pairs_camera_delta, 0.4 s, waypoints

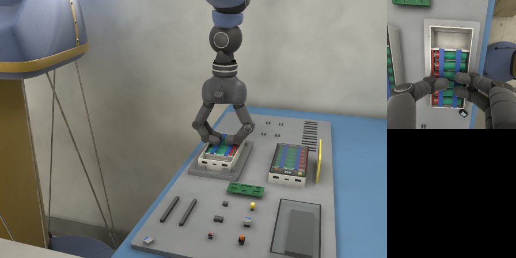R 76 35 987, 0 93 36, -95 -11 29, 9, tips 0 -17 159, 15 15 159, -15 15 159. Base. Camera 433, 0 -93 -36

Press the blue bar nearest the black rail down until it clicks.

position x=+1 y=+12 z=+5 rotation rx=+0.0 ry=+0.0 rz=-0.1 grip=+1 thumb thumb_x=+0 thumb_y=+0 thumb_z=+0 index index_x=+0 index_y=+0 index_z=+3 middle middle_x=+0 middle_y=+0 middle_z=+3 | base forward=+0 left=+0 turn_left=+0.0
